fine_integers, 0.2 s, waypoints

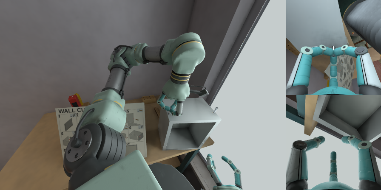R 444 42 884, 66 75 5, -2 -4 100, 50, tips 0 -33 147, 28 16 147, -28 16 146. L 330 256 1081, 0 3 -100, -34 -94 -3, 2, tips 0 9 131, 7 -4 131, -9 -4 131. Base. Head 57 36. Camera 72 75 1378, 44 68 -59, 84 -55 0
44387,4222,88358,6685,17560,18485,4958,0,-3317,14650,2819,1646,14675,-2808,1647,14649,33050,25625,108063,-30614,5363,109,211,0,926,13096,739,-368,13118,-874,-408,13079,0,0,0,9939,6259

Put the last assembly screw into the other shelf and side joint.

44389,4219,88354,6695,17567,18483,4981,0,-3312,14679,2820,1638,14668,-2768,1715,14627,33030,25692,107829,-30615,5364,110,0,0,571,12878,315,-108,12819,-356,-58,12689,-8,1,2,9919,6258
